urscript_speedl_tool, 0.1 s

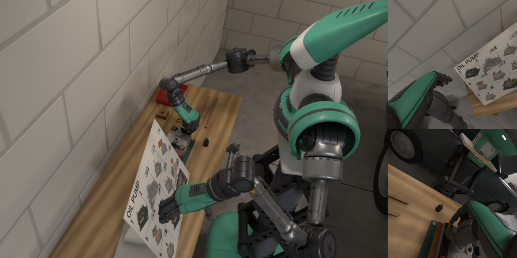R 91 1044 1155, 0 100 0, 90 0 -45, 3, tips 17 34 124, 15 61 125, 7 43 73, -10 40 65, -21 39 58. L 68 790 554, 0 100 0, 100 0 -9, 96, tips 15 12 123, 21 -106 124, 4 -106 125, -13 -107 122, -28 -104 102. Base. Camera 1132, 7 67 74, 99 -11 0

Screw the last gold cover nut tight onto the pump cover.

speedl(in_tool([0.000, 0.000, 0.000, 0.00, 0.00, 0.00]), a=5) # right
rq_move(255) # right
set_thumb([0.007, 0.040, -0.021]) # right
set_index([0.008, -0.046, -0.017]) # right
set_middle([0.000, 0.000, 0.000]) # right
set_ring([0.000, -0.011, 0.000]) # right
set_little([0.000, 0.000, 0.000]) # right
speedl(in_tool([0.000, 0.000, 0.000, 0.00, 0.00, 0.00]), a=5) # left
rq_move(0) # left
set_thumb([0.000, 0.000, 0.000]) # left
set_index([0.000, 0.000, 0.000]) # left
set_middle([0.000, 0.000, 0.000]) # left
set_ring([0.000, 0.000, 0.000]) # left
set_little([0.000, 0.000, 0.000]) # left
set_base([0.000, 0.000, 0.00])
